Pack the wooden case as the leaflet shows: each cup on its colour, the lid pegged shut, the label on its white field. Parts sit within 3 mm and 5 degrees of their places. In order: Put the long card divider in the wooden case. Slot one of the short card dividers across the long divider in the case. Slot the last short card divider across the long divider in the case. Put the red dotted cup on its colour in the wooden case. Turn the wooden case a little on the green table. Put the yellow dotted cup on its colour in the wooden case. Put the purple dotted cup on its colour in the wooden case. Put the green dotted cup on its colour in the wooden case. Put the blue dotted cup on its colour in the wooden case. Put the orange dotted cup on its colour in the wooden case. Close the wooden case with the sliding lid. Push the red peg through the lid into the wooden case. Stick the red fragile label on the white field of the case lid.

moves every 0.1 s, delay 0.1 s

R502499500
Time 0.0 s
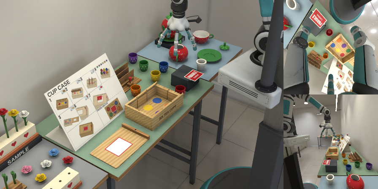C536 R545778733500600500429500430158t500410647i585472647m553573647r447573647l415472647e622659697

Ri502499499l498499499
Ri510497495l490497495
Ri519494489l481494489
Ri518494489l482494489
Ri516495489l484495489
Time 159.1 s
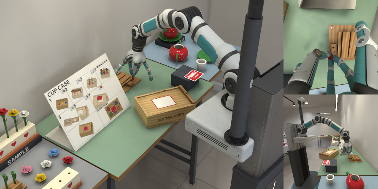C536 R493835756485599499496500600009t500488646i596469642m507510646r493510646l406469643e553722686

R550480467500469497500t500523484i497501502m487482485r512483486
R551484466501469497500t500526481m486480483r513481484l501501500
R551486466501469496500t500527480m486479482r514480483l501500500
R552487465501469496500l501500500
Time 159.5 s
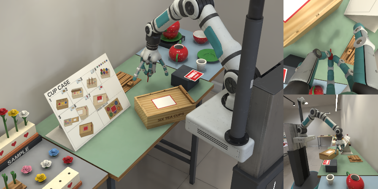C536 R513827742490599496454499589008t500488646i592470644m507510646r492510646l410471645e562703679

R552488465502468497500i501500499
R552489465502468497500
R552490465502469497500
R552492465502469498500i498500500
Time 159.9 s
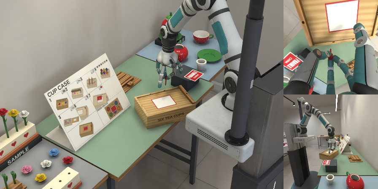C536 R535822728496600496419499559008t500488646i593470644m507510646r493510646l411471645e572688670

R553495465503469498500
R545500470503473498500i497501501
R532506478502480499500
R518508488501487499500
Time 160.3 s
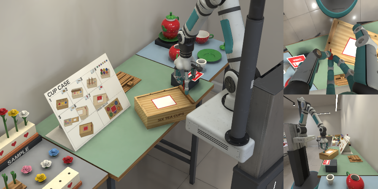C536 R555821715499600500402499521008t500488646i590471644m507510646r493510646l411471645e582678660

R508504495
R502500499
hold
hold
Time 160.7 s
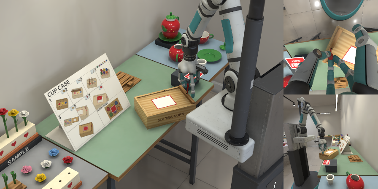C536 R558823713500600500401500513008t500488646i590471645m507510646r493510646l411471645e583677659

hold
hold
R501499500
hold
R501499500
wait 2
R500500499499500499500
R499500499499500498500
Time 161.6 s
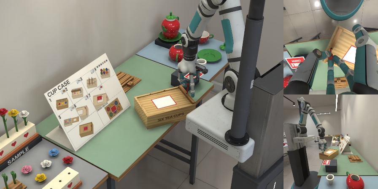C536 R558823713500600500401500513008t500488646i590471645m507510646r493510646l411471645e583677659

R499501499
R500502498m487478482r513480483
R501504499
R501504499
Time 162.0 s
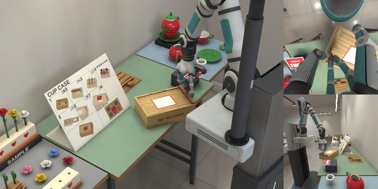C536 R558824712502600499401502513008t500488646i590471645m507509646r493510646l411471645e582678660

R501504500
R501505499
R501509499
R501513499
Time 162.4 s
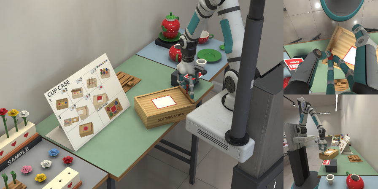C536 R558825713502600499401502513008t500488646i590471645m507509646r493510645l411471645e582679661

R501515499
R501516499
R501515499
R501515499
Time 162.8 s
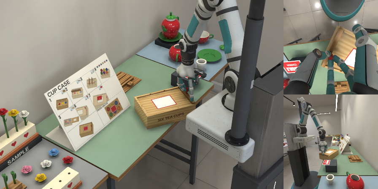C536 R558830712502600499401502513008t500488646i590471645m507509646r493510645l411471645e580681664

R501514500
R501512500
R501511500
R501510499
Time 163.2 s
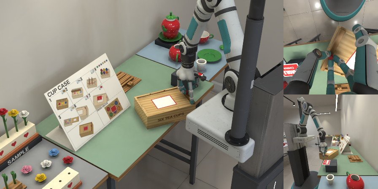C536 R558834712502600499401502513008t500488646i590471645m507509645r493509645l411471645e579683667

R501509499m485480483r514482484
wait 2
R501505500t500515491m492489493r507490493
R501502500t500499500m500499500r500499500
R501502500m501500500r499500500
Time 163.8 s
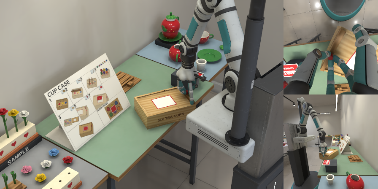C536 R558834712502600500401502513008t500488646i590471645m507509645r493510645l411471645e579683667

R501502499
R501499499t500500499m500500499r500501499
R501495499t500500499m500501499r499501500
R501488500t500496499i502499499m503504499r497504500l498500499
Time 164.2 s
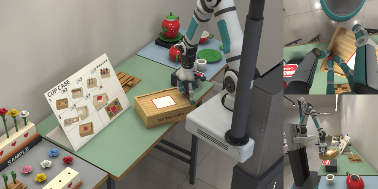C536 R558834712502600499401502513012t500485647i590471645m508510646r492511645l411471645e579683667

R501480500t500494500i511496494m504507500r496506501l488496493
R501476500t500494500i516495491m504506501l487496492
R501476499t500497500i515495490r498503501l487496492
R501485499i512496491m501501501r499501501l489496492
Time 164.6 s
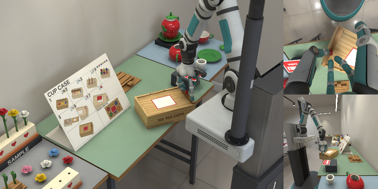C536 R558827713502600499401502513024t500479646i599468640m512516645r488516645l403468641e581679662

R501494500t500500501i509497493l492497494
Rl493498495
Ri503499497l495499496
R501500500500502500500l496499496
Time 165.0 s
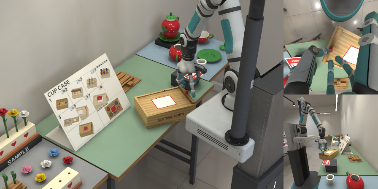C536 R558823713502600499401502513026t500478647i612464630m513517646r487517646l392465633e582678659

R503501502500511498500i502499498
R505503506499521496500i504499496l498499498
R507505509497531494500i504499496l499500500
R508505511496538493500i502499498l499500500
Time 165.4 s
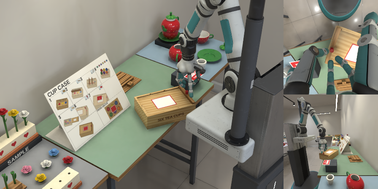C536 R559824714505600498404505529026t500478647i611464631m513517646r487517646l388464629e582679661

R508505512495541493500i502499498
R509506513495541493500
R510506513493541494500i501500499
R509506512493541496500
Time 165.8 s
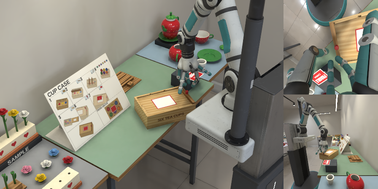C536 R562826719511599486437517575026t500478647i613463629m513517646r487517646l387464629e580684669

R509506512492540497500
R510506512492540498500
R510506512492541500500
R510505512492541501500
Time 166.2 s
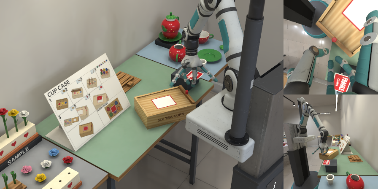C536 R565829724503595470491530595026t500478647i613463629m513517646r487517646l387464629e583691679

R510505512492540503500
R510506511492540504500
R511506510493540505500
R511506510494540505500
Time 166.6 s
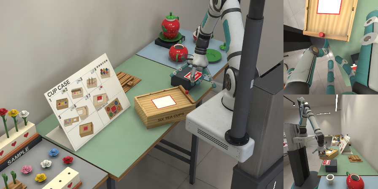C536 R569832729479591464544542579026t500478647i613463629m513517646r487517646l387464629e592697686

R510506509494540506500
R510506509495541508500
R510506509497541508500
R510505509498540508500
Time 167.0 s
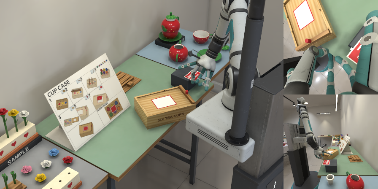C536 R572834734452585476576553537026t500478647i613463629m513517646r487517646l387464629e602699688

R509505508500539508500
R508505508501539508500
R507505507502536508500
R506505506502533507500
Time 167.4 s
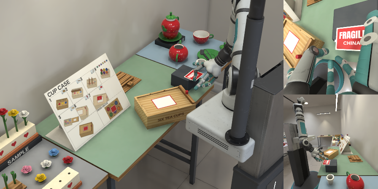C536 R575837739438578508577563490026t500478647i613463629m513517646r487517646l387464629e609697687

R505504506503530506500
R504503505503525505500
R504502503502518503500
R502500501501509501500
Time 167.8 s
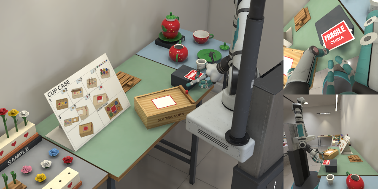C536 R578839742441571537560570462026t500478647i613463629m513517646r487517646l387464629e611697687

hold
hold
hold
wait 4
R494500503
